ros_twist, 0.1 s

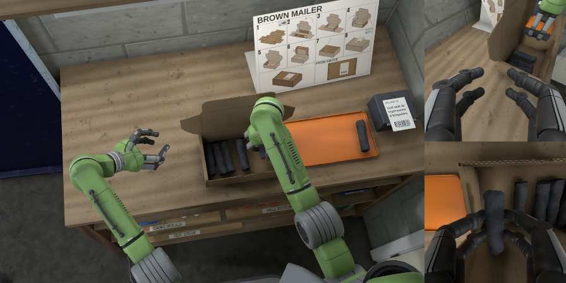R 582 -77 928, 8 -6 -99, -1 100 -6, 21, tips 18 -19 146, 18 18 146, -18 19 146, -18 -19 146. L 589 242 1007, 42 -70 -58, -86 -51 0, 35, tips 18 25 147, 18 -25 147, -18 -25 147, -18 26 146. Base. Camera 104 146 2204, 37 -5 -93, -15 -99 -1

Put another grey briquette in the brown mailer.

right_twist: {linear: {x: -0.003, y: 0.002, z: -0.183}, angular: {x: -0.18, y: 0.03, z: 0.00}}
right_gripper: {position: 0.006}
right_thumb: {thumb_x: 0.000, thumb_y: 0.000, thumb_z: 0.000}
right_index: {index_x: 0.000, index_y: 0.000, index_z: 0.000}
right_middle: {middle_x: 0.000, middle_y: 0.000, middle_z: 0.000}
right_ring: {ring_x: 0.000, ring_y: 0.000, ring_z: 0.000}
left_twist: {linear: {x: 0.000, y: 0.000, z: 0.000}, angular: {x: 0.00, y: 0.00, z: 0.00}}
left_gripper: {position: 0.034}
left_thumb: {thumb_x: 0.000, thumb_y: 0.000, thumb_z: 0.000}
left_index: {index_x: 0.000, index_y: 0.000, index_z: 0.000}
left_middle: {middle_x: 0.000, middle_y: 0.000, middle_z: 0.000}
left_ring: {ring_x: 0.000, ring_y: 0.000, ring_z: 0.000}
cmd_vel: {linear: {x: 0.000, y: 0.000}, angular: {z: 0.00}}
